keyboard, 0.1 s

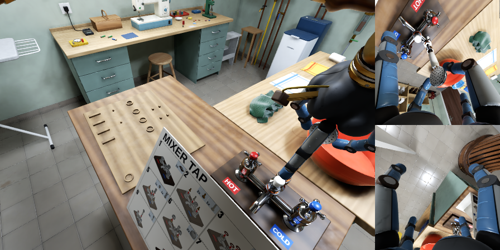R 298 246 -368, 0 100 0, -41 0 91, 195, tips 0 -110 179, 109 0 179, 0 109 179, -109 0 179. L 310 277 259, 30 92 24, -63 0 78, 46, tips 0 32 179, 129 0 171, 0 -33 178, -115 0 177. Base. Camera 569, 3 71 70, 100 -4 0

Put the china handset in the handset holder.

L> f3 x15
